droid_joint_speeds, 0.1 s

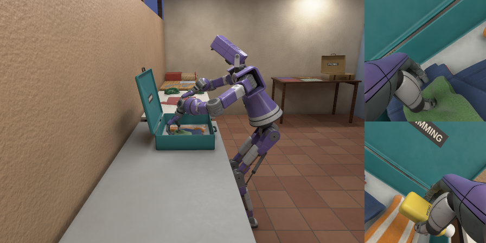R joints 86 50 -66 131 32 -89 71, 491 -130 204, 14 0 -99, 99 0 14, 44, tips 15 17 124, 21 77 125, 4 77 125, -13 76 122. L joints 87 38 -75 92 46 -72 56, 563 141 71, -19 0 -98, -98 0 19, 37, tips 15 -21 124, 21 -73 126, 4 -73 125, -13 -74 122. Torso joints 428. Base. Camera 454 1949 683, 3 -96 -28, -100 -2 -2

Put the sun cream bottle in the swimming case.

[0.00, 0.00, 0.00, 0.00, 0.00, 0.00, 0.00, 0.69, 0.000, 0.000, 0.000, 0.000, 0.000, 0.000, 0.000, 0.000, 0.000, 0.000, 0.000, 0.000, -0.04, 0.01, -0.01, 0.06, -0.29, 0.11, 0.11, 0.56, 0.000, -0.035, 0.000, 0.000, 0.038, -0.002, 0.000, 0.029, 0.000, 0.000, 0.037, 0.000, 0.000, 0.000, 0.000, 0.00]
